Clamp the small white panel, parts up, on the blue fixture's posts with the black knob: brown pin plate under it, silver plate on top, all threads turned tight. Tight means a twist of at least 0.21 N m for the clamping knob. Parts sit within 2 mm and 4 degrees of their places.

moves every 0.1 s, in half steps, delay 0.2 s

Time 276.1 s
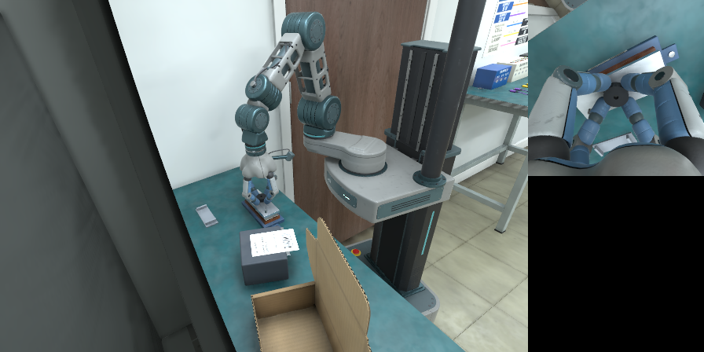C532 R487636440500600500425500434026t500478656i522500657m500524657r477500657e526525480

R496498500500616500500
R496498502501616502500i485500493m501487494
R496498502501616502500
R496498502498614501500
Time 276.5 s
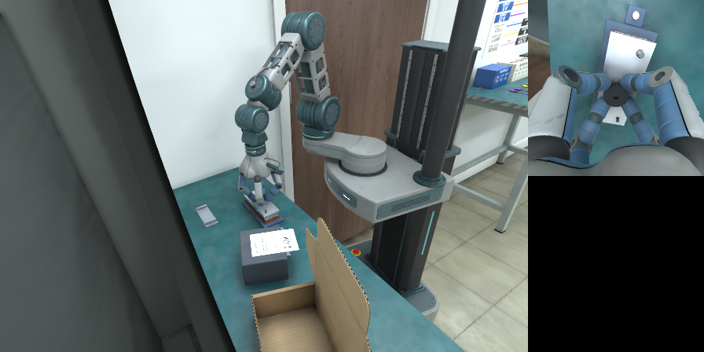C532 R487636440501600500401501514026t500478656i522500657m500523657r476500657e526525479

R496498502498614501500e501504506
R497498504500616500500m501487494
R497498504500616500500m501487494
R497500504500614500500m501487494
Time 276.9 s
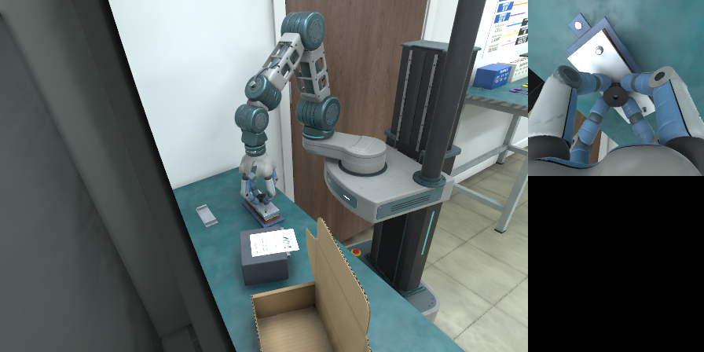C532 R487636440500600500446500584026t500478656i522500657m500523657r476500657e526525479

R499498503501614502500m501487494
R499498503501608502500m501487494
R499498503500568500500m501487494
R499498503500524500500m502487494
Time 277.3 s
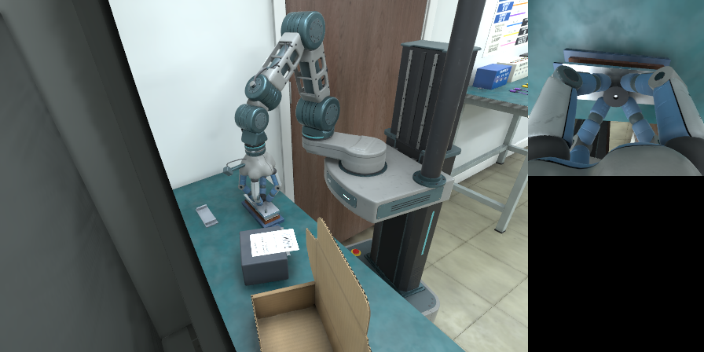C532 R486636440500600500537500593026t500478656i521500657m500524657r476500657e526524479

Ri486500493m502487494
Rm502487494r514500493
Rt500506498i489500495m501490496r511500495
R500498500500494500500t500502499i496500498m500497498r504500498
R500498500500490500500t500499500i501500500m500501500r499500500
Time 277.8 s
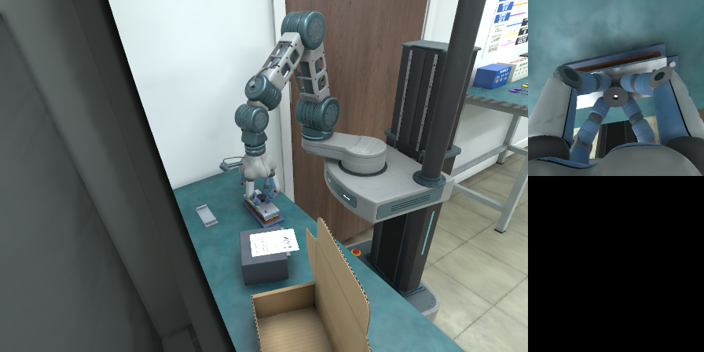C532 R486636440500600500547500588026t500478656i521500657m500523657r476500657e526524479

R501498502500486500500t500497500i503500500m500503500r497500500
R501500502500476500500t500497500i503500500m500503500r497500500
R500500500500442500500
R500500500500406500500m500500499r499500500
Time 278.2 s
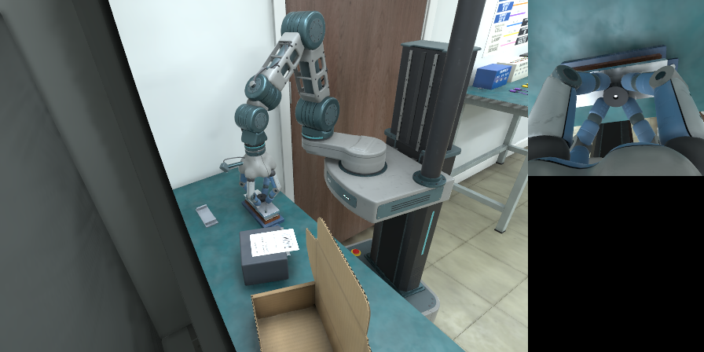C532 R486636440500600500541500591030t500476657i523500657m500526657r474500657e526524479

R500500500500388500500t500499500i503500500m500499500
R500500500500384500500t500498500m500500501
R500500500500382500500m500501501
R500500500500382500500
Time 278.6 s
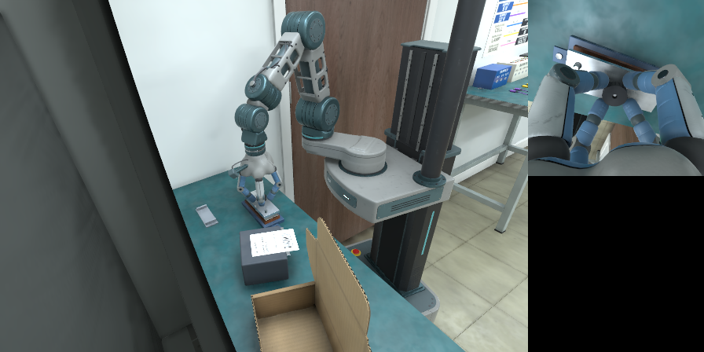C532 R486636440500600500482500598034t500474657i526500657m500527656r472500657e526524479

R500500500500384500500i501500500m500501500
R500500500500384500500t500499501
R500500500500384500500
R500500500500384500500
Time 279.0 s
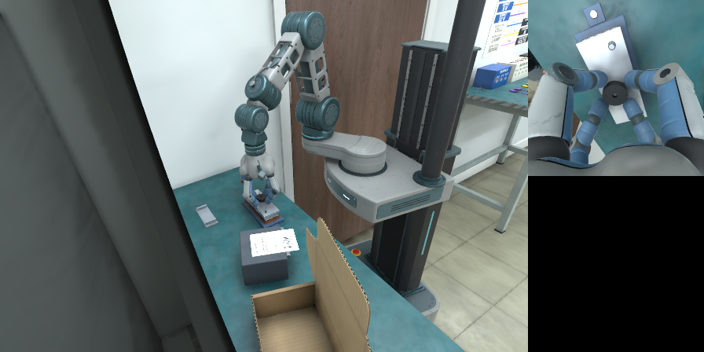C532 R486636440500600500413500549036t500472657i528500657m500528657r472500657e526524479

R500500500500384500500e500506504
R500500500500384500500
R500498500500384500500
R499500498500384500500
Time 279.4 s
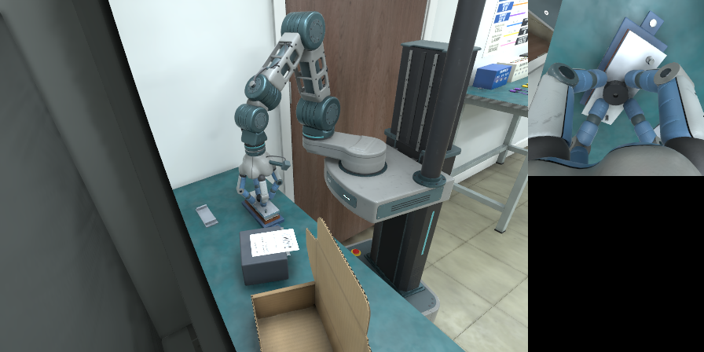C532 R486636440500600500407500464038t500471658i528500657m500528657r472500657e526525480

R500500500500384500500
R501500502500384500500
R500500500501384502500
R499500498501384502500
